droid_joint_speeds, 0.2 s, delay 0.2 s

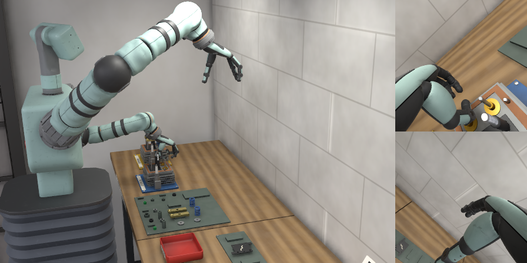R joints 130 79 -96 89 -106 95 -172, 484 -283 1465, 0 0 -100, 100 0 0, 81, tips 13 -10 103, 18 89 104, 3 90 105. L joints 3 42 0 108 63 -82 42, 431 369 983, -1 -11 -99, -100 -5 2, 9, tips 15 -24 90, 15 -55 92, 5 -37 62. Torso joints 404. Base. Camera 85 -1639 1756, 22 93 -30, 97 -24 -3

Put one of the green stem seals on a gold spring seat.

[0.00, 0.00, 0.00, 0.00, 0.00, 0.00, 0.00, 0.00, 0.000, 0.000, 0.000, 0.000, 0.000, 0.000, 0.000, 0.000, 0.000, 0.00, 0.00, 0.00, 0.00, 0.00, 0.00, 0.00, 0.88, -0.003, 0.005, 0.012, -0.003, -0.012, 0.013, 0.000, 0.000, 0.010, 0.000, 0.000, 0.000, 0.00]
